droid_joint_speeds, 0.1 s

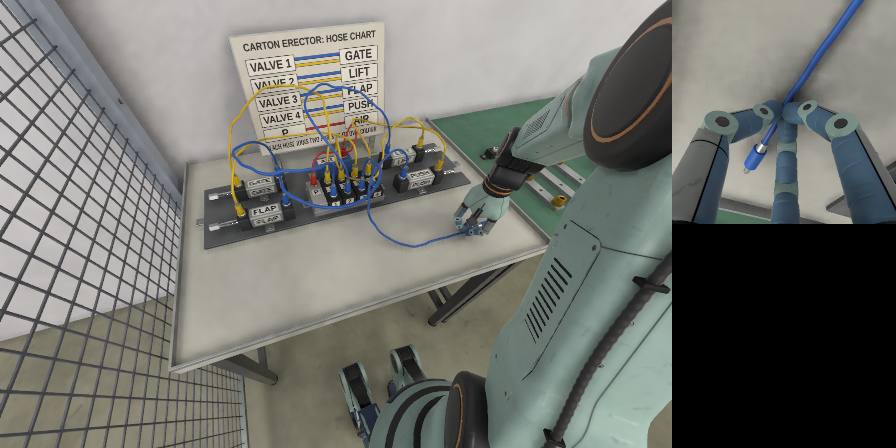R joints 39 13 114 10 45 -46, 321 -265 18, 1 0 -100, 100 1 1, 1, tips 0 -10 147, 6 4 146, -4 6 146. Torso joints 161. Base. Head -17 53. Camera 52 188 553, 58 -18 -80, -29 -96 0

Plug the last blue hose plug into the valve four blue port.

[0.00, 0.01, 0.00, 0.00, -0.01, 0.00, 1.00, 0.000, -0.025, 0.007, 0.026, 0.017, 0.009, -0.030, 0.014, 0.011, 0.000, 0.000, 0.000, 0.00, 0.00, 0.00]
